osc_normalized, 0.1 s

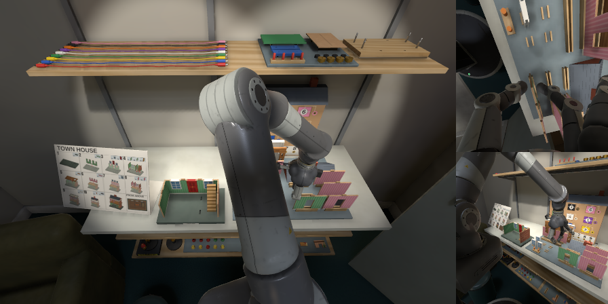R 433 -285 166, 7 -5 -100, 84 -54 8, 17, tips 0 -21 176, 30 125 157, 0 19 178, -30 125 157. Base. Camera 18 132 890, 68 -21 -70, -30 -96 0

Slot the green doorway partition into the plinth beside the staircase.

[-0.035, -0.114, -0.020, 0.000, -0.010, 0.108, 0.78, 0.000, 0.000, 0.000, 0.000, 0.000, 0.000, 0.000, 0.000, 0.000, 0.000, 0.000, 0.000, 0.000, 0.000, 0.000]
